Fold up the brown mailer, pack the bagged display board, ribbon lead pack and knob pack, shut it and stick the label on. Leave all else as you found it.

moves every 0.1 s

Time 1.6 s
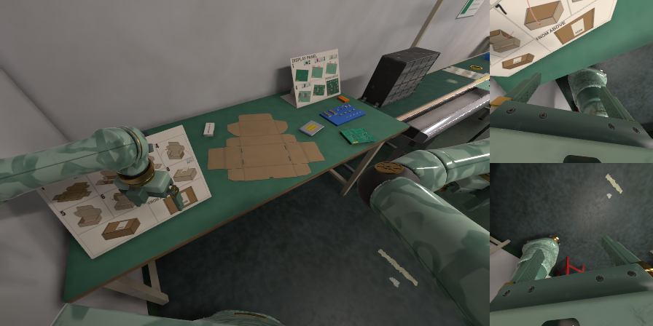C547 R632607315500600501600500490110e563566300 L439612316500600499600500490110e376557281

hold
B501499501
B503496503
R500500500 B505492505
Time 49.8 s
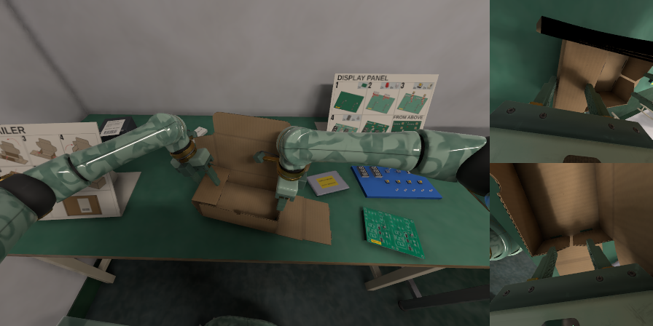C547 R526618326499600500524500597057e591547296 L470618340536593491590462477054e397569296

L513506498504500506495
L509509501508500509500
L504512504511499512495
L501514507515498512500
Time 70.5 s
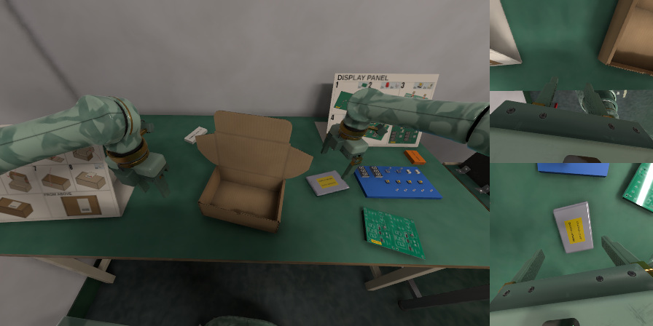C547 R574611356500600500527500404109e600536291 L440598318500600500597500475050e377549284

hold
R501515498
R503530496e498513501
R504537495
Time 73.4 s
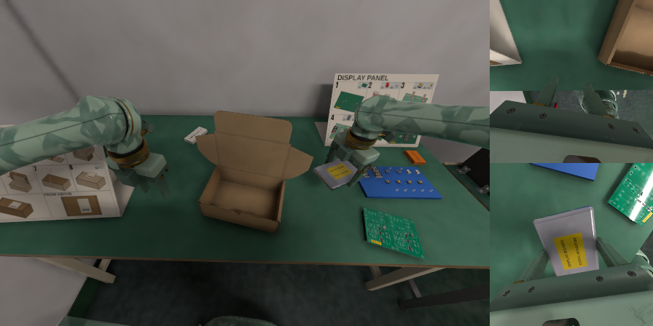C547 R574609342501600501545501411089e610532283 L441598318500600500597500475050e377549284

R492485444499472500500
R491485444499472500500
R491486444499472500500
R491486444499472500500
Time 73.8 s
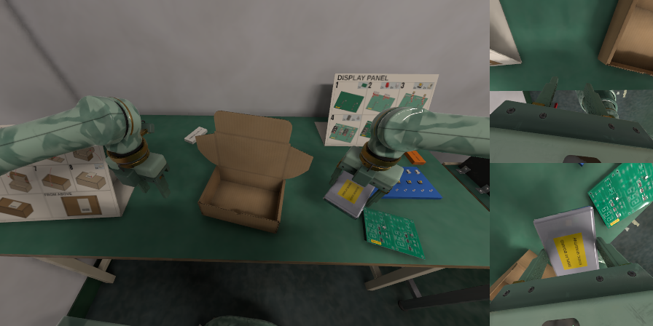C547 R570603319500600502577501436089e622529271 L441598318500600500597500475050e377549284

R491486444499471500500
R490486446499471500500
R487489454499472500500
R482492465499472500500
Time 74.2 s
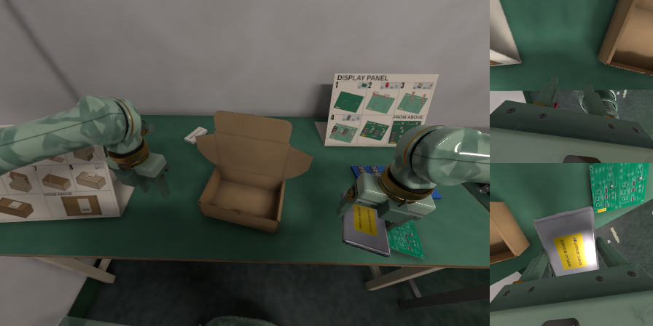C547 R566598298500600502596501472089e627529261 L441598318500600500597500475050e377549285

R476495479499472500500
R470498493499472500500
R463502508499472500500
R458505520500472500500
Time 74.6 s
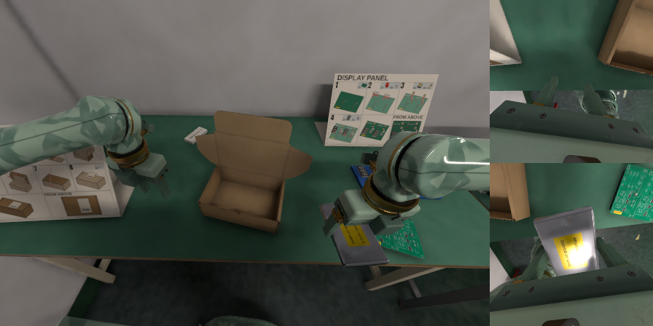C547 R554597294500600500599500513089e621527271 L441598318500600500597500475050e377549285

R455506528500472501500
R454507531501472501500
R454508532501472501500
R454508533501472501500
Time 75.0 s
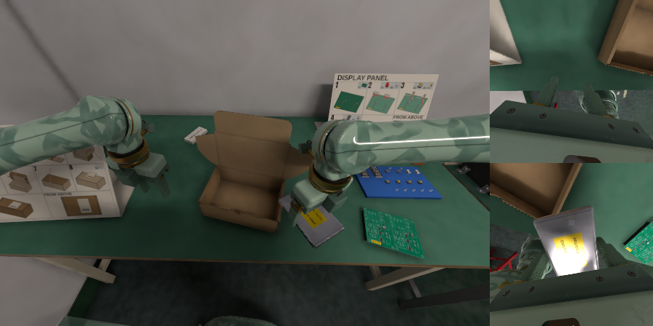C547 R537600304500600499588500548089e603531289 L441598318500600500597500475050e377549284

R454508533501472501500
R453508533501472501500
R453508533501472500500
R454508533501472500500
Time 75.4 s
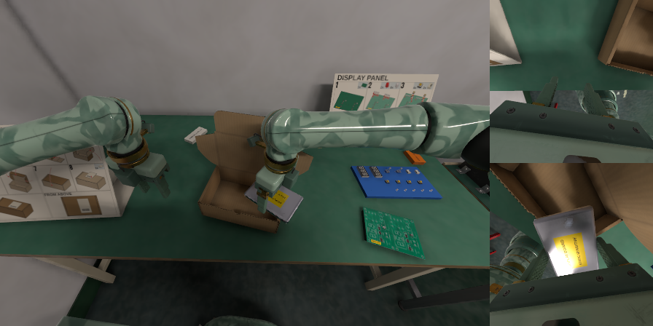C547 R515604320500600499557501582089e583537299 L441598318500600500597500475050e377549284

R454507534502473501500
R458507531502475501500
R474505519502484501500
R491501508
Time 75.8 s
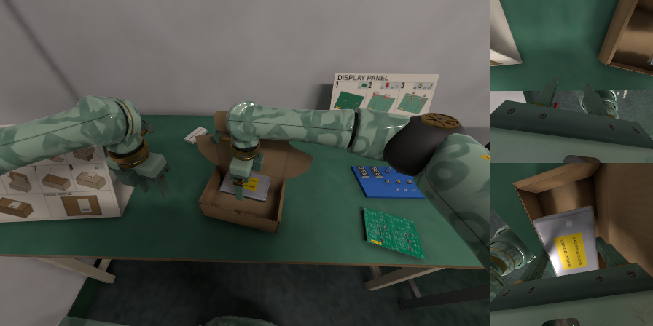C547 R498607331500600499526501597089e564544303 L441598318500600500597500475050e377549284

R500499502501499500500
hold
R500500500500500500500
hold
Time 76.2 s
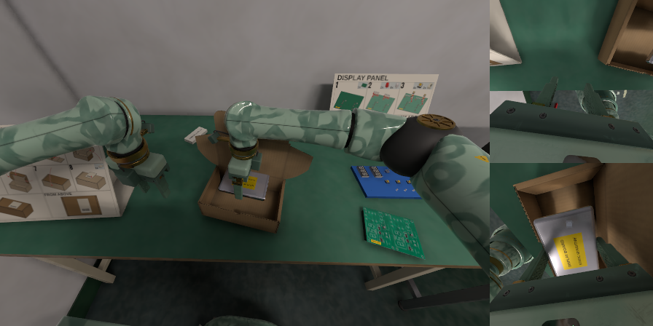C547 R498607332500600500525500597089e564544303 L441598318500600500597500475050e377549284

R501502500 L498499497500500500517
R501517500 L484499486
R500533499 L469500475500500500526
R499540498 L462500469
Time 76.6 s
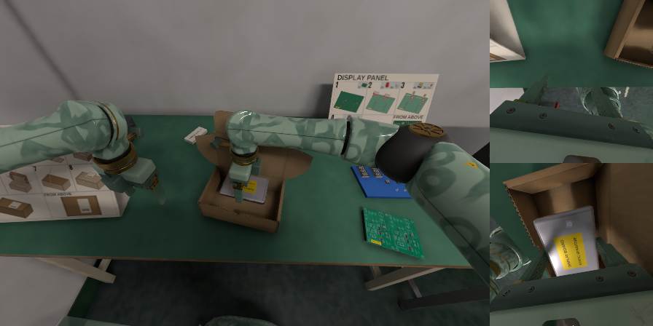C547 R498614332500600499525501597089e563549302 L434598312500600500597500475085e371547276

R500540499 L464499470
R501536499 L478499481
R500530500 L492500493
R500522501 L499500499
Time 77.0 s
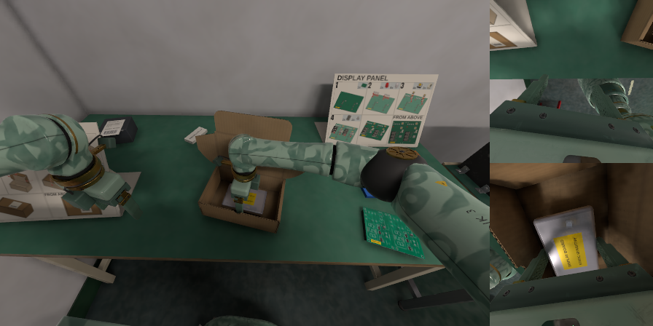C547 R498630332500600500525500597089e561559301 L424598304500600500597500475085e365543263

R500516500500500500512
R500508499
R500502499
hold
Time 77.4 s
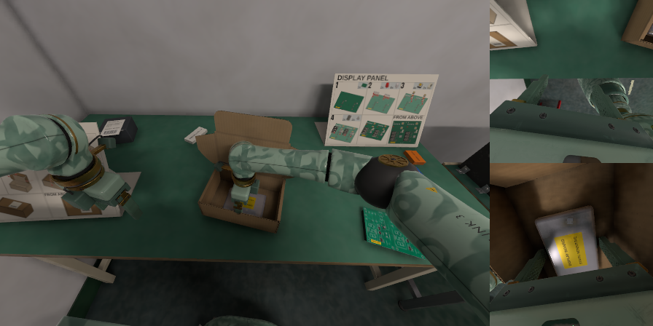C547 R498634332500600500525501597101e560561300 L424598304500600500597500475085e365543263

R501497500
R500479500
R500459500
R502450499
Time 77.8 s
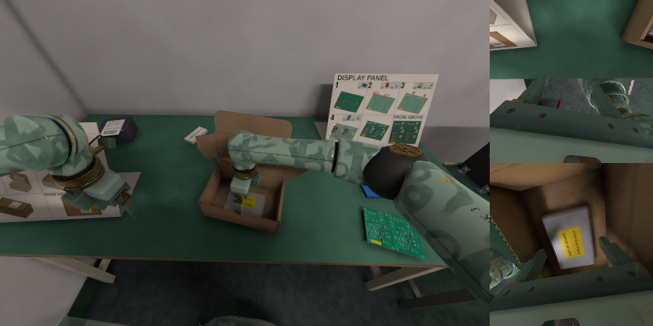C547 R498623332500600500525500597101e562557301 L424598304500600500597500475085e365543263

R506452497500500500493
R513459495
R521466492500500500485
R531475488
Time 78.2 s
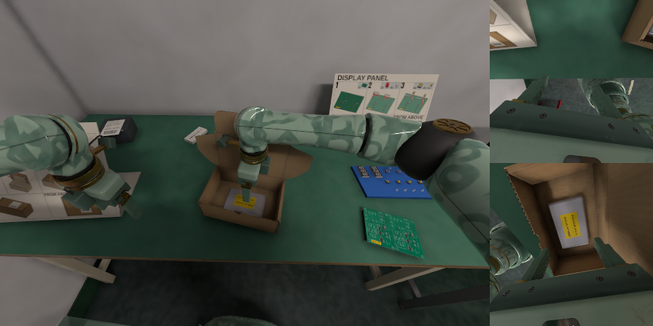C547 R505607330499600501525499597084e570545302 L424598304500600500597500475085e365543263

R539482485499500500488
R544487482
R547489481499500499489
R548490481
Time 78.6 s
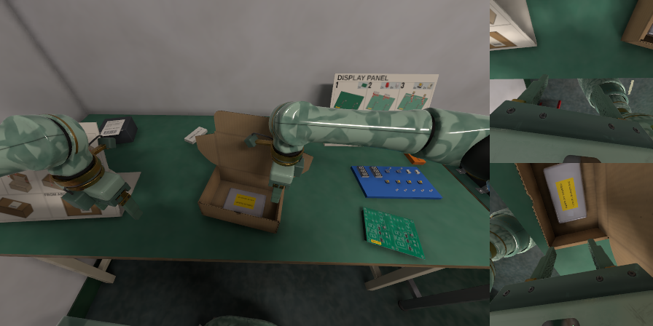C547 R523602323499600500525500597061e588540297 L424598304500600500597500475085e365543263

R548490481499500499489
R548491481
R545491483
R529494489
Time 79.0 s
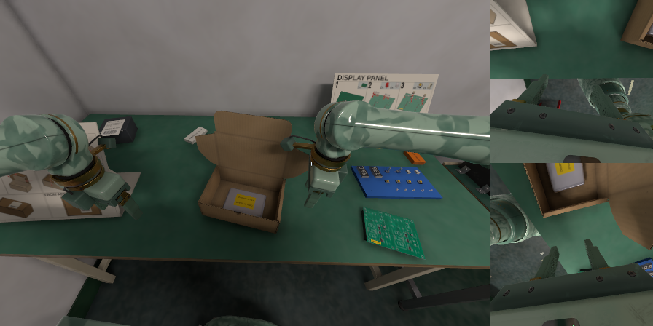C547 R540599316499600500525500597050e606538287 L424598304500600500597500475085e365543263

R511498495
hold
R500500499500500500500
hold
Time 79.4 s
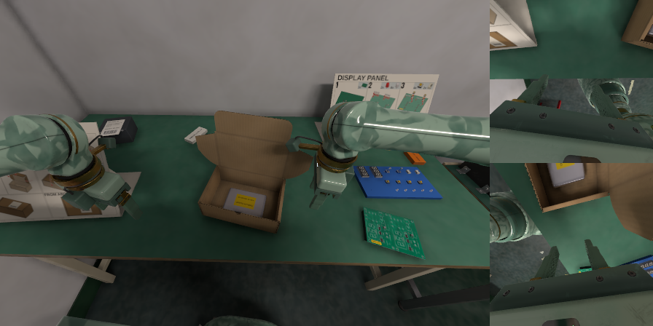C547 R543598315499600500525500597050e609537285 L424598304500600500597500475085e365543263

hold
hold
hold
R500499499 L500500500
L500500500
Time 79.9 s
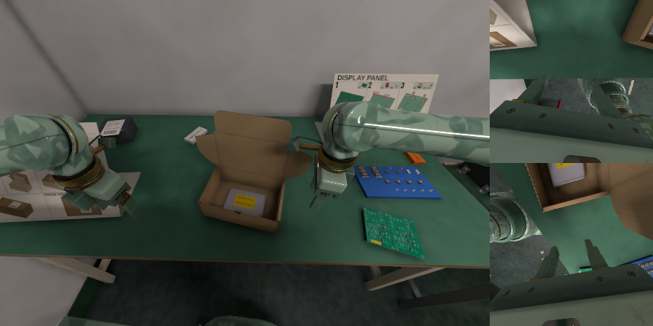C547 R543598315499600500525500597050e609537285 L424598304500600500597500475085e365543263

R500499499
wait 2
B501500499
B505499494
B510498488
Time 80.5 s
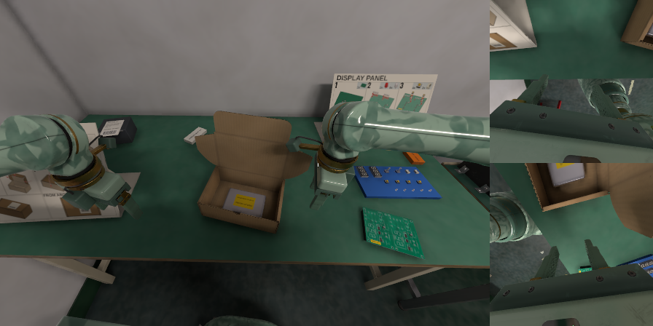C547 R543598315500600500525500597050e609537285 L424598305500600500597500475085e365543264

B515497482
B519497477
B523496473
B525495471
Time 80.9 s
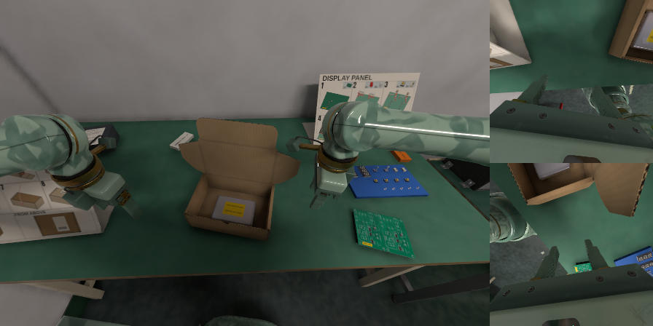C547 R543598315500600500525500597050e609537285 L424598304500600500597500475085e365543263

B526495470
B526495469
B524496470
B522496473
